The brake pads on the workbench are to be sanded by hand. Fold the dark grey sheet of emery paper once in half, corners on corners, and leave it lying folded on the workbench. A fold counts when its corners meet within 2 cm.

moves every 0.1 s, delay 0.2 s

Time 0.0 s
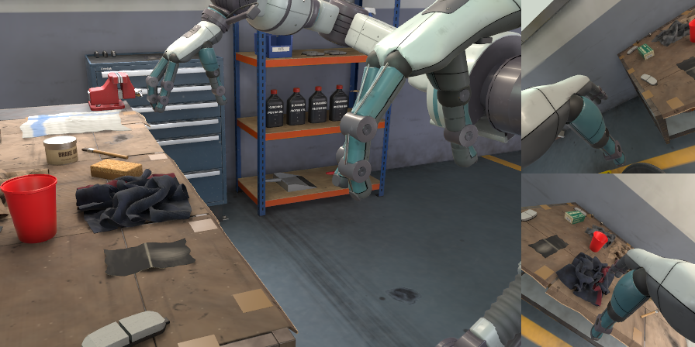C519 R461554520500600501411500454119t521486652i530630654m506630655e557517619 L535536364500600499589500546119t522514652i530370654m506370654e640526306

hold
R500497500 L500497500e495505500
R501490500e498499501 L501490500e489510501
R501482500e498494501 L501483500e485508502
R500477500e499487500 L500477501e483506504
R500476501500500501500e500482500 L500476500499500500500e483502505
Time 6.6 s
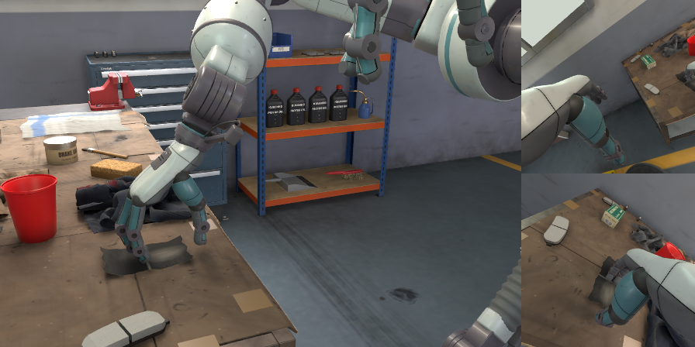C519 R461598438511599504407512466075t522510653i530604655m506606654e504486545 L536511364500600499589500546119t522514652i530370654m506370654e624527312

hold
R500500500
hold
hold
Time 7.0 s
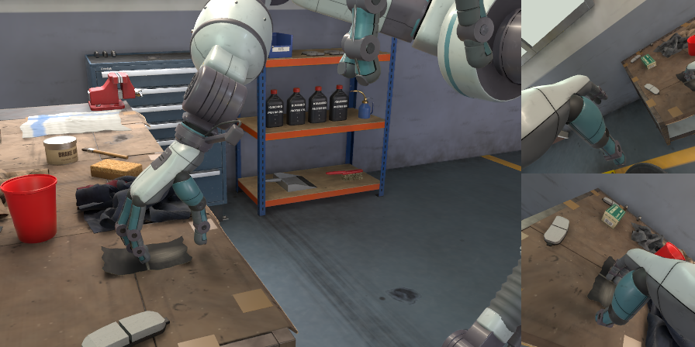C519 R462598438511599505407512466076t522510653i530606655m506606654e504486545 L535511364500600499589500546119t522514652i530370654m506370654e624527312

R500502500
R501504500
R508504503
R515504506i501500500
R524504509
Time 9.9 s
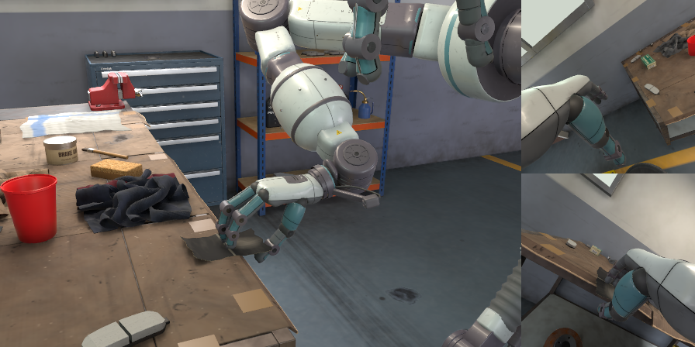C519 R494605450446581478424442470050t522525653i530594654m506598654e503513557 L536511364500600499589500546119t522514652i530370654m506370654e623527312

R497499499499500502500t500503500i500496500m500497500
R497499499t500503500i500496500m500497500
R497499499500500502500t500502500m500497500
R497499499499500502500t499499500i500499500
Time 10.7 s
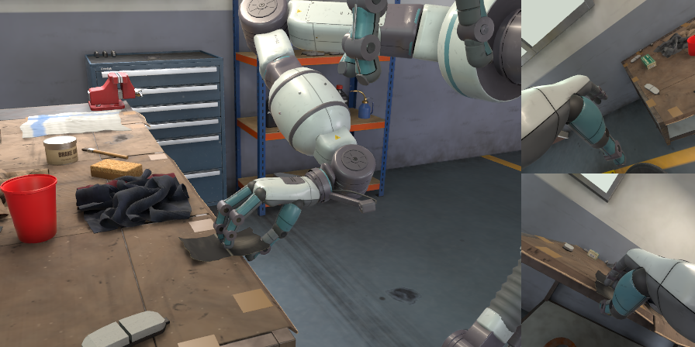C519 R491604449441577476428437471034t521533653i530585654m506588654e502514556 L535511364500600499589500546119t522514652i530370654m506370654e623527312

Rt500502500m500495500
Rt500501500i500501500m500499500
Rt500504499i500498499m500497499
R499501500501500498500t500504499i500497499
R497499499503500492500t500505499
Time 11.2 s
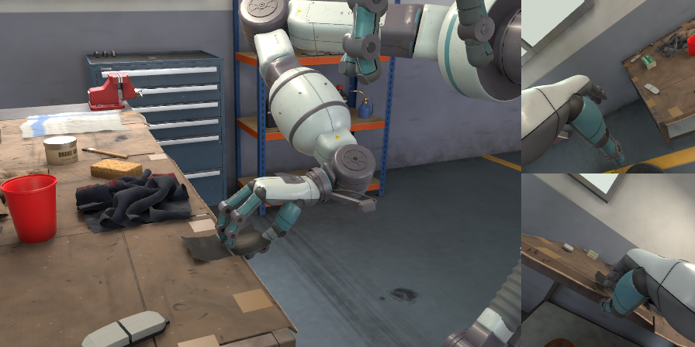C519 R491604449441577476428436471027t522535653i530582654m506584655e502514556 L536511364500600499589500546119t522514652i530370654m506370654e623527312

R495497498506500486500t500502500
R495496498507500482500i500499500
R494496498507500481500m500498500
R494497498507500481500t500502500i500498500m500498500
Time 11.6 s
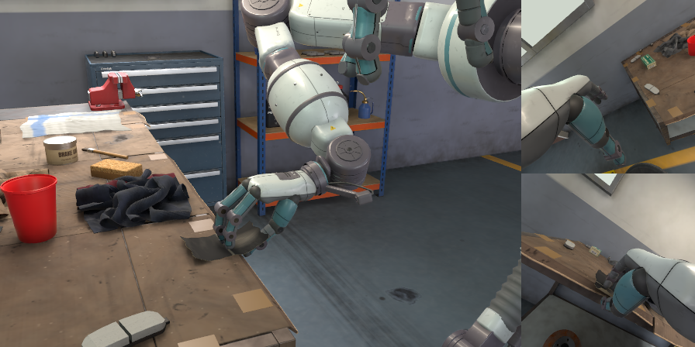C519 R490603449447582479424443469021t522539652i530579653m506583654e503510558 L536511364500600499589500546119t522514652i530370654m506370654e623527312

R493497497507500481500t500503499m500497500
R493498497507500481500t500504499i500497500
R493499497507500481500t500504499i500497500m500498500
R493500497507499481500
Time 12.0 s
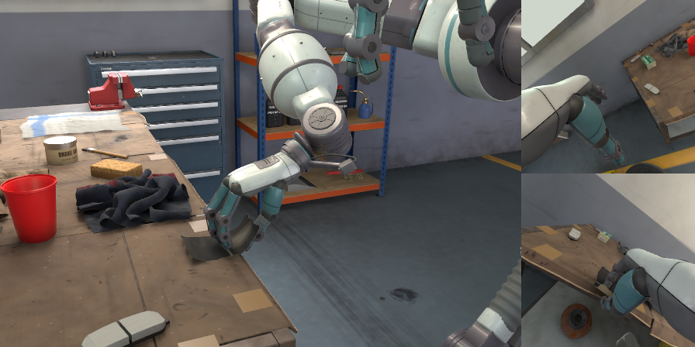C519 R489601448473596489411471465017t522541652i530578653m506580653e506498561 L536511364500600499589500546119t522514652i530370654m506370654e623527312

R492501497508499481500i500498500m500499500
R493502497508500481500t500502500m500499500
R493503497508500481500i500499500m500499500
R489503496508500482500t500502500m500499501
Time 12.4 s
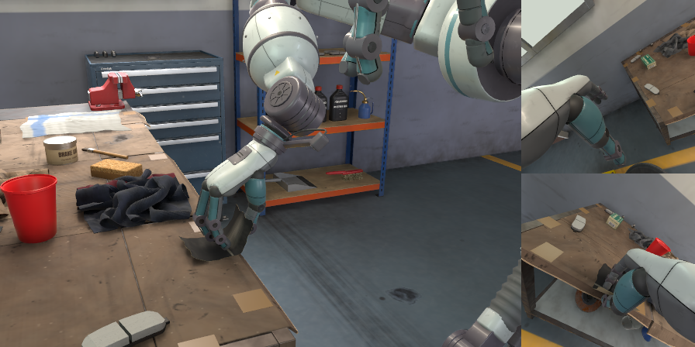C519 R487600447500600500407500463011t522544651i530574653m506577653e508488559 L536511364500600499589500546119t522514652i530370654m506370654e623527312

R483503494508500482500m500499501
R474502490507500482500t500502500i500501501m500500501e489513478
R467502487507500482500e486524479
R467503488504500488500t500502500i500500501m500500501
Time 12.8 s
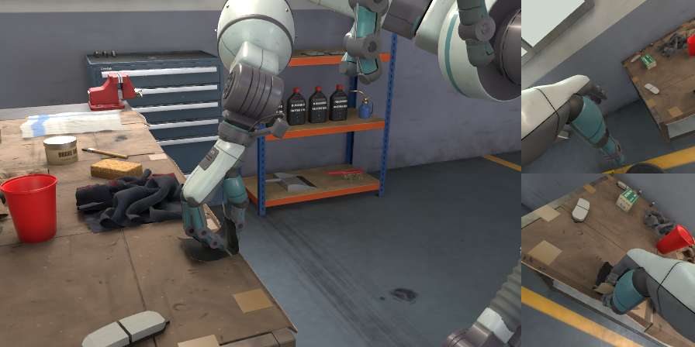C519 R484599446523597509410525464005t522546651i530570652m506574652e507482550 L536511364500600499589500546119t522514652i530370654m506370654e623527312

R472502489502500495500t500502499
R481502493t500502500i500500501m500502502e495510490
R489502496t500502499i500499500e496512497
R495503499t500502500m500501501
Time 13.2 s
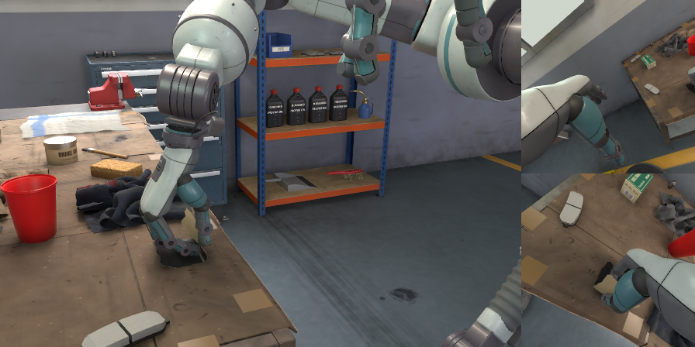C519 R471599441543589517417546467001t522548651i530570653m506570652e503489541 L535511364500600499589500546119t522514652i530370654m506370654e623527312

Rt500502500i500499500m500501501
hold
Rt500502500i500499500m500501501
R500502501
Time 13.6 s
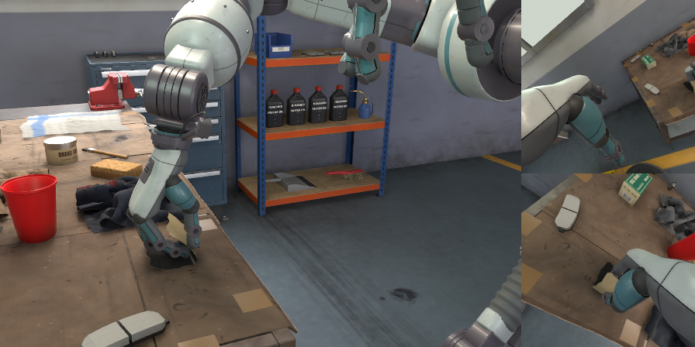C519 R468599439543589517417546467000t522550651i529569653m506570652e502491540 L536511364500600499589500546119t522514652i530370654m506370654e624527312

R500501502499499502500t499500500
R501500503498499503500t499495501i500503501m500503501
R503499503499500503500t499491502i500506502m500505502
R503499502499500503500
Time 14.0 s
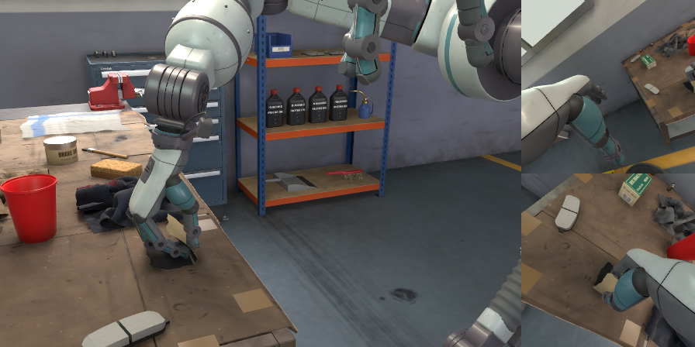C519 R468599439541590516417544467000t522550651i530569653m506569653e502491541 L536511364500600499589500546119t522514652i530370654m506370654e623527312

R502499501499500503500t500493501i500508501m499507501
R502499501499500503500t500498500i501505501m499504500
R501499501499500504500t500496500i501508501m499506500
R501499501498500505500t500499500i500505501m500502500
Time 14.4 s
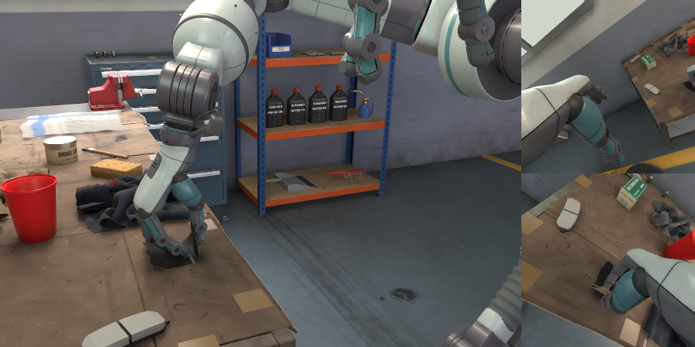C519 R469598440537592515415540465012t521541653i529573654m506575655e503490543 L536511364500600499589500546119t522514652i530370654m506370654e623527312

R501498501498500506500t500496500i500509500m501503500
R501498500498500505500t500498500i500506500m501500500
R500498500498500504500t500495500i500506500m500503500
R500498500498500504500t500497500i500499500m500501500
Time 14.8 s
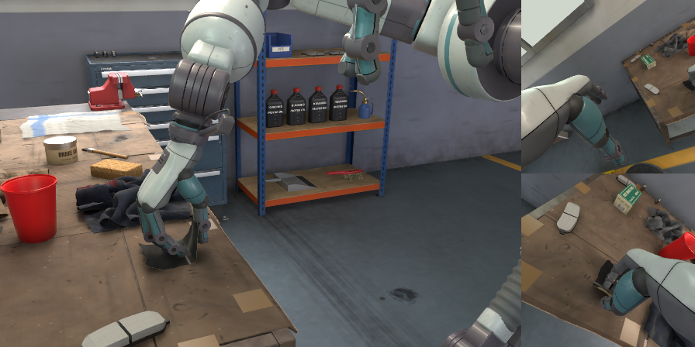C519 R469597441530595512412533465021t521538653i530580655m506579655e504488546 L536511364500600499589500546119t522514652i530370654m506370654e623527312

R500498500499500503500t500495500i500501500m500505500
R500498500499500503500t500498500i500498500m500502500
R500498500499500503500t500495500i500503500m500505500
R500498500499500502500t500498500i500501500m500501500
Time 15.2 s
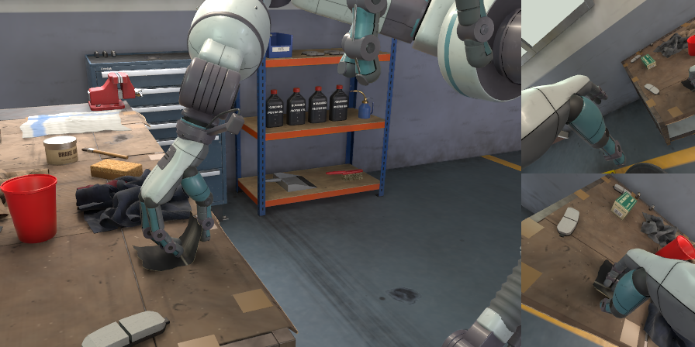C519 R469597440525596510411527464028t521534653i530584655m506581655e505487547 L535511364500600499589500546119t522514652i530370654m506370654e623527312

R499498500t500496500i500504500m500504500
Rt501499500i500501500m500501500
R498499499t501496500i500504500m500504500
R498499499t500499500i500501500m500501500
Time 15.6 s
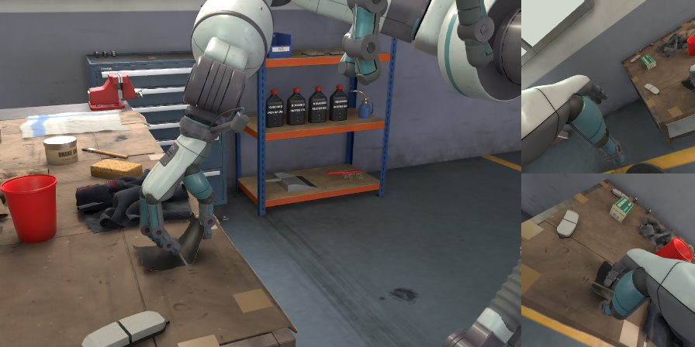C519 R469596440522597508410523463035t521530653i530586655m506586655e505487548 L536511364500600499589500546119t522514652i530370654m506370654e623527312

R498499499t500496500i500504500m500504500
R498499499t500499500i500501500m500501500
Rt500495500i500504500m500504500
R499499499t500498500i500501500m500501500
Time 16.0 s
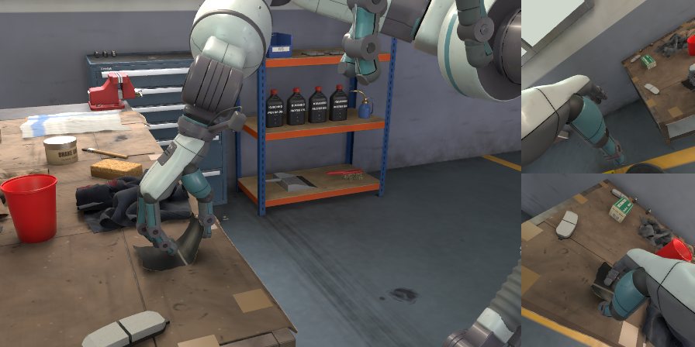C519 R468595440522597509410524463041t521527653i530589655m506589655e505487548 L536511364500600499589500546119t522514652i530370654m506370654e623527312

R498499500t500496500i500504500m500504500
R498499500t500499500i500501500m500501500
R498499499t500496500i500504500m500504500
Rt500493500i500506500m500506500
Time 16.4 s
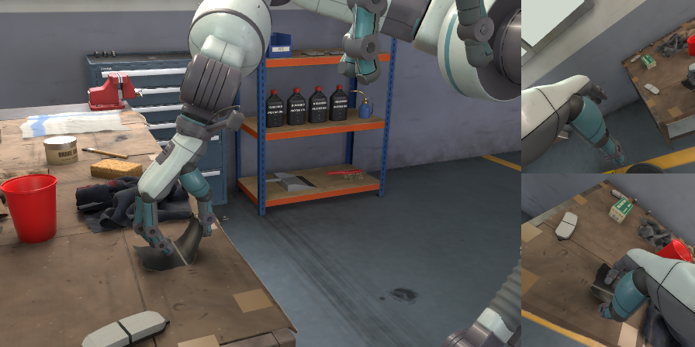C519 R467595440522597509410524463048t521524653i530592655m506592655e505487548 L536511364500600499589500546119t522514652i530370654m506370654e623527312

R499499500t500490500i500509500m500509500
Rt500489500i500510500m500510500
Rt500491500i500508500m500509500
hold
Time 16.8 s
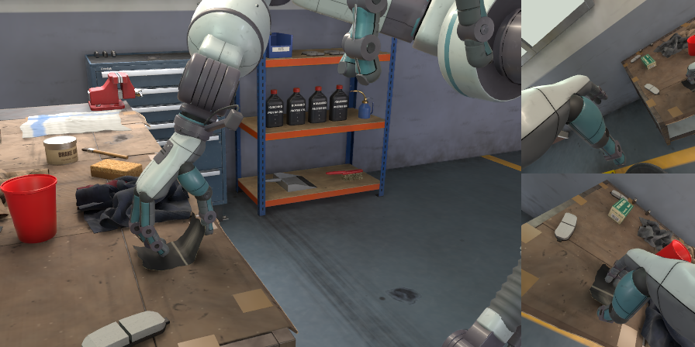C519 R467594439522597509410524463062t521517653i530599655m506599655e505487547 L536511364500600499589500546119t522514652i530370654m506370654e623527312

hold
R498501500499496503500t501500500m500499500
R497501500498492506500t500499500i500501500m500501500
R496501500497493508500t500498500i500502500m500502500
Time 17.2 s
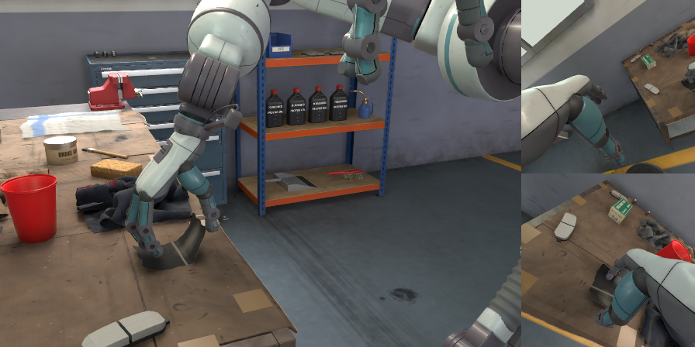C519 R466594440522597509410524463079t521508653i530607655m506608655e505487548 L536511364500600499589500546119t522514652i530370654m506370654e623527312

R496502500496497508500t500499500m500501500
R496502500496500507500t500496500i500504500m500504500
R497503500496500506500t500498500i499502500m500502500
R497504499498500502500t500498500i499502500m500502500
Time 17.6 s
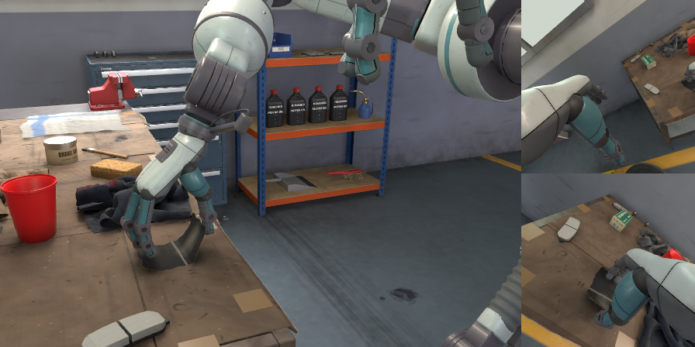C519 R464595439511599506412512455081t521507653i530609655m506609655e506488551 L536511364500600499589500546119t522514652i530370654m506370654e623527312

R498506498501500498500
R498507498502500496500
R498507498502500496500t500502500m500498500
R498504499502500497500t500503500i500497500m500497500
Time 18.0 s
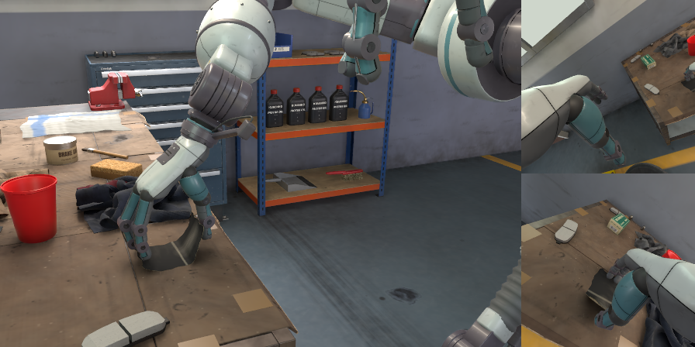C519 R463597439508600503411508455086t521505653i529611655m506611655e505489551 L536511364500600499589500546119t522514652i530370654m506370654e623527312

R497503500t500504500m500496500
R497504499501500498500t500504500m500496500
R497504499t500505500i500497500m500496500
R497504499501500498500t500505500i500497500m500496500
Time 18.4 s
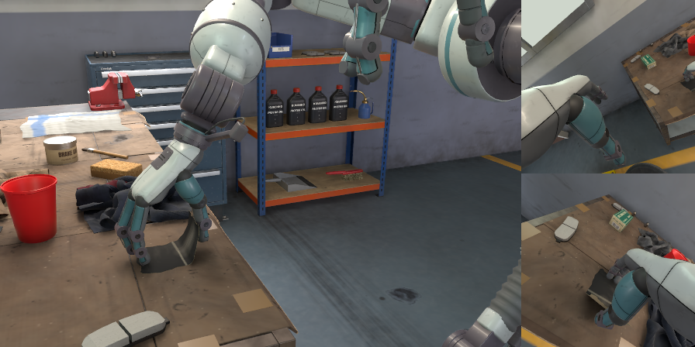C519 R462598438511599506412512455081t521507653i530610655m506608654e505489549 L536511364500600499589500546119t522514652i530370654m506370654e623527312

R497504499t500505500i500497500m500495500
R497504499502500496500t500504500i500496500
R497503499503500495500t500504500i500496500m500496500
R497503499503500495500t500504500i501495500m500497500
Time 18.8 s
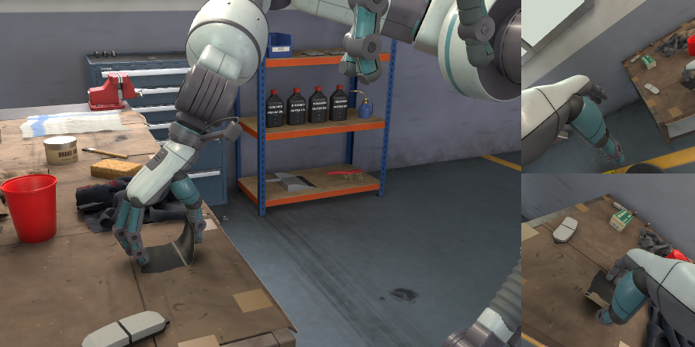C519 R461598438512599506412514455070t521513653i529605655m506603654e504489548 L536511364500600499589500546119t522514652i530370654m506370654e623527312

R497503499503500495500t500504500m500496500
R497503499504500494500t500504500i500495500m500496500
R497503499504500494500t500499500i500499500m500499500
R499504499t500503500i500497500m500499500
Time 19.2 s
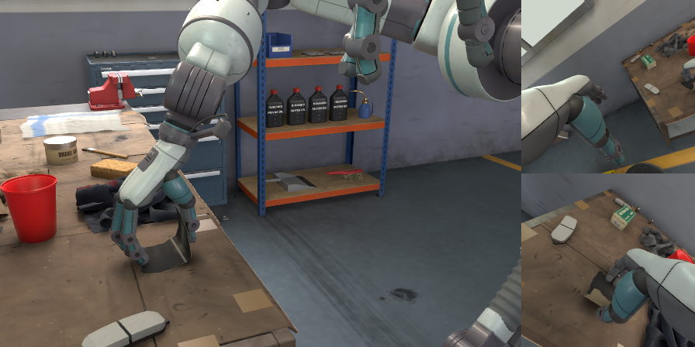C519 R459597437518598508413520456061t522518653i530601655m506598655e504488545 L536511364500600499589500546119t522514652i530370654m506370654e623527312

Rt500507500i500495500m500498500
Rt500508499i500495500m500497499
Rt500507499i500495500m500496499
Rm500496500
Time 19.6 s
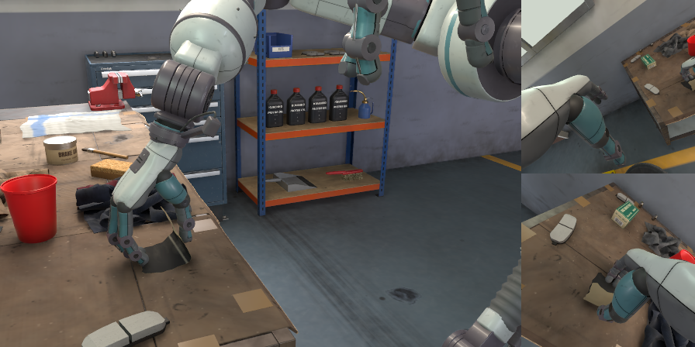C519 R458597436522597511414525456055t522521653i530597654m506596654e503488542 L536511364500600499589500546119t522514652i530370654m506370654e623527312

Rt500501500
hold
Rm500499500
Rt500499500
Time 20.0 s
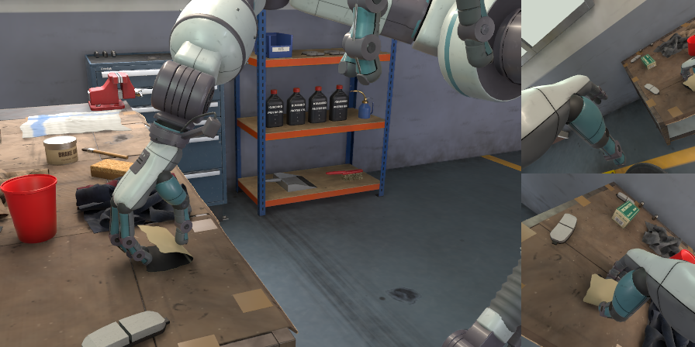C519 R458597436522597511414525456044t522527652i530592654m506591654e503489542 L536511364500600499589500546119t522514652i530370654m506370654e623527312

R500503501
R499503500500500500500t500498500i500501500
R499504500i500501500
R498503500500500501500t500503500i500499500m500499500
R498504500499500502500t500507500i500497500m500498500
R499504500498500504500t500508499
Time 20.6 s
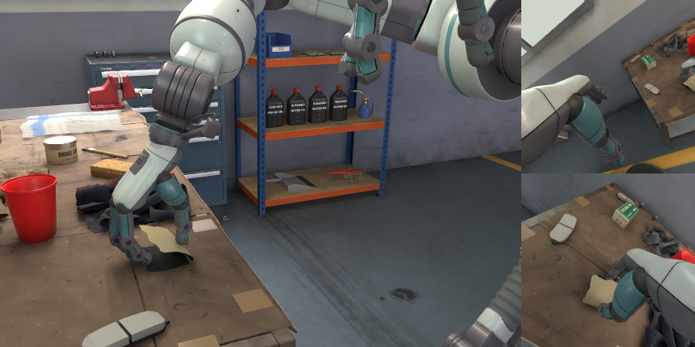C519 R458598436522597511414524456045t521525652i530590654m506590654e503489542 L536511364500600499589500546119t522514652i530370654m506370654e623527312

R500504501498500505500t500506499i500498500m500497499
R500504501498500506500t500505500i500498500m500497500
R500504500498500505500
Rt500503500i500499500m500498500
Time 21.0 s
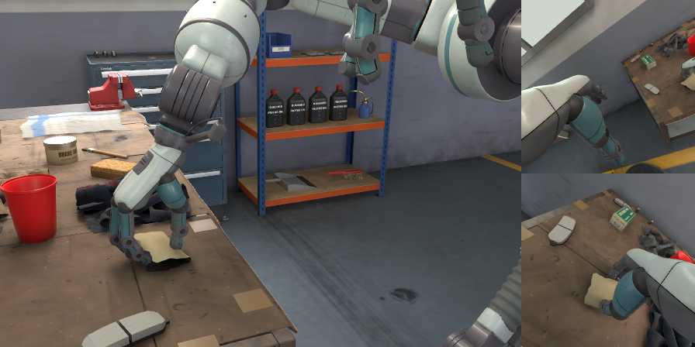C519 R457598436516598508412517455033t522533652i530586653m506587654e503489543 L536511364500600499589500546119t522514652i530370654m506370654e623527312

Ri500498501m500498500
Rt500501500i500499501
Rt500499501i500501501
Ri500501500
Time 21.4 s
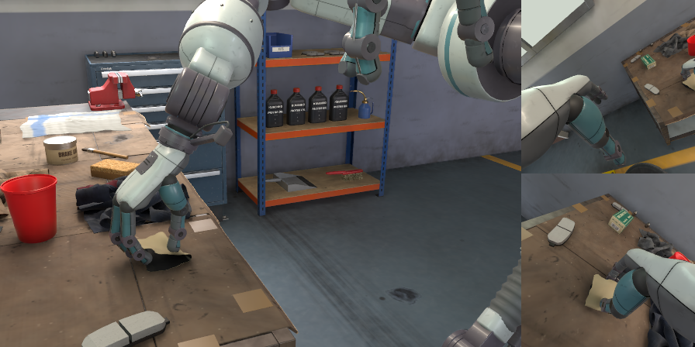C519 R457599436512599506412513455028t522535652i530584653m506585654e503489544 L536511364500600499589500546119t522514652i530370654m506370654e623527312

Rm500499500
hold
Rt500499500
hold
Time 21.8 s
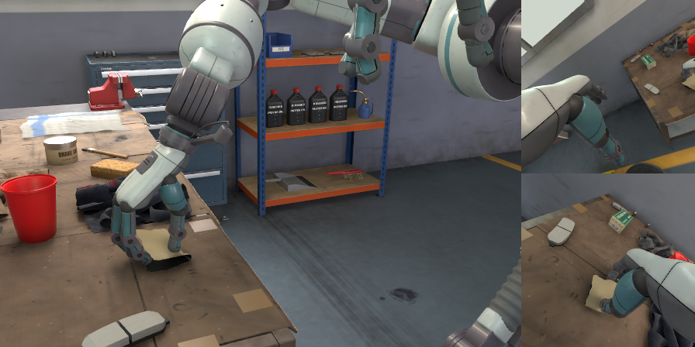C519 R457599436512599506412513455029t521534653i529584654m506583654e503489544 L536511364500600499589500546119t522514652i530370654m506370654e623527312

R501503501499500501500m500500501
R501504501497500505500t500499500i500501501m500501501
R501505501496500509500t500499500i500500501
R501505501495500511500t500499500
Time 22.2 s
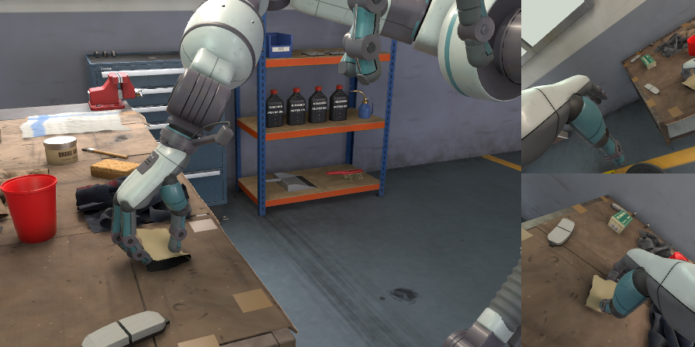C519 R457599436510599504411511455029t521533653i529583654m506583654e504489545 L536511364500600499589500546119t522514652i530370654m506370654e623527312

R501504501495500511500t500496500i501504501m500504500
R500503501494500512500i501505500m500504500
R498503500494500511500t500496500m500503500
R497504499t501496500i500502500m500502500
